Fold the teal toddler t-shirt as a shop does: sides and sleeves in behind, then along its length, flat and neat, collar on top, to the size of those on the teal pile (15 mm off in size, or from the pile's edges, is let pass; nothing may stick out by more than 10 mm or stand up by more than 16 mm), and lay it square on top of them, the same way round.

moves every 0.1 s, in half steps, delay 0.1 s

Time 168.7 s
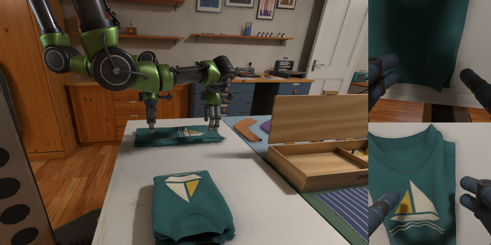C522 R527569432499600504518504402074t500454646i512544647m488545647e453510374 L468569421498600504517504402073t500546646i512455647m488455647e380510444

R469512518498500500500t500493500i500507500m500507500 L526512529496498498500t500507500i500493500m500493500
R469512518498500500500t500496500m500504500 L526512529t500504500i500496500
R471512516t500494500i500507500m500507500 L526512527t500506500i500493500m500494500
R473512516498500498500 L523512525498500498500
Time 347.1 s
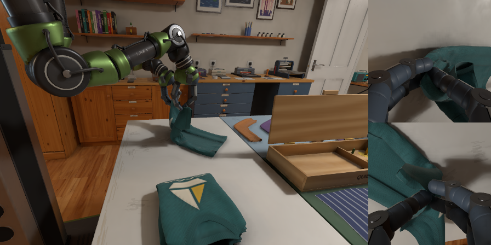C522 R497547419488599497402488481000t500494643i512507645m488507645e430510355 L488557466530594485585466459000t500505642i512495644m488488646e378512444

R458496494502502496500 L488510505498502498500
R461498492502502496500 L490508505500502498500
R465498492502500496500 L490508505500502498500t500493497
R476498493 L494504502500500498500
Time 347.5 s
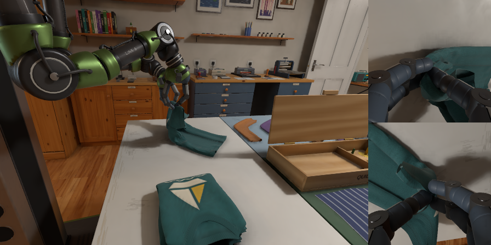C522 R490547418491600499402491483000t500494643i512507645m488507645e425511351 L486559467531594484584465458000t500505642i512495644m488488646e377512443

R488498497500500498500
hold
Li500504498
hold
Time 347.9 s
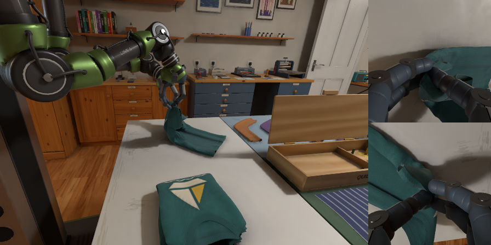C522 R488547417492600498402492483000t500494643i512507645m488507645e423512349 L486560467532593484584464459000t500505642i512495644m488488646e376512443

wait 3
L498498498
hold
hold
R488500497500502498500 L496500502
R476502495 L492502504500500498500
R464504496500502496500 L490504507
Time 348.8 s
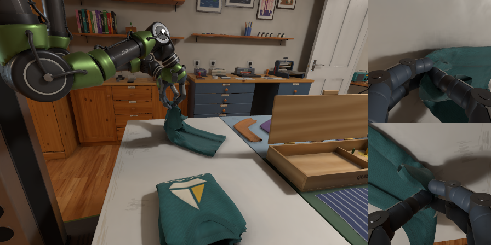C522 R487547417492600498402492483000t500494643i512507645m488507645e423512349 L486560467532593484584464459000t500505642i512495644m488488646e376512443

R460506496500502494500 L488504507498502496500
R456508495502504494500 L488504509
R453510493502504494500 L488506509
R451510493502504494500 L489508511498500496500
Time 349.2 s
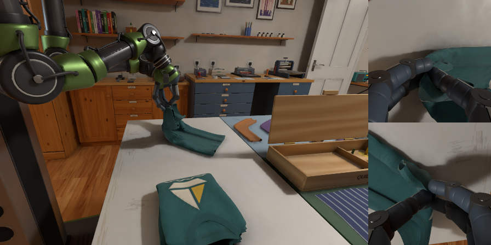C522 R481548416495600499401495485000t500494643i512507645m488507645e419512345 L484561468533593483583462458000t500505642i512495644m488488646e376512442

R450514495500504494500 L486508509
R448516495500506494500 L485510511498500496500
R448518493500506494500 L485510511500502496500
R449520493502506492500 L485514511500502496500
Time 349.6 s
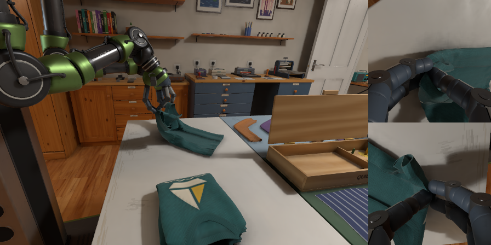C522 R473550416499600499401499488000t500494643i512507645m488507645e416512339 L482562470535592482582460459000t500505642i512495644m488488646e375512441

R449524493502506492500 L487514511498502496500
R451526493502506492500 L487516511498500496500
R453528493500506492500 L487516511498500496500
R455530493500506492500 L484518509498502496500
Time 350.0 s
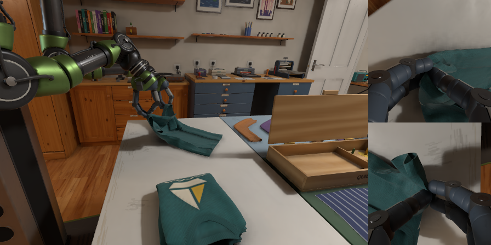C522 R464554414504600500400504491000t500494643i512507645m488507645e414512333 L480565473537591480581458458000t500505642i512495644m488488646e375512441

R458532494500506492500 L484518509498502496500
R460536494502506492500 L486520509498502496500
R464536494502506492500 L488520509498500496500
R468538494502506492500 L488520509498500496500
